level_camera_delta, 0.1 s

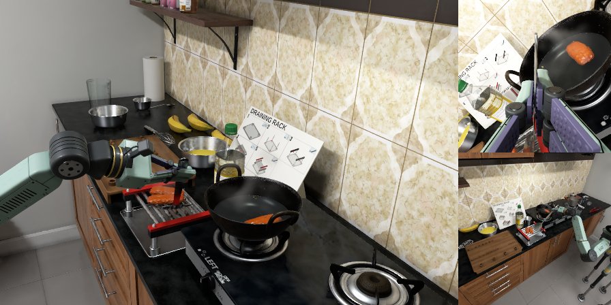R -83 416 857, 82 34 46, 18 62 -77, 1. Base. Camera 699, 1 39 92, 100 -4 0

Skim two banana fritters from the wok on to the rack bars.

R504498482501501500499
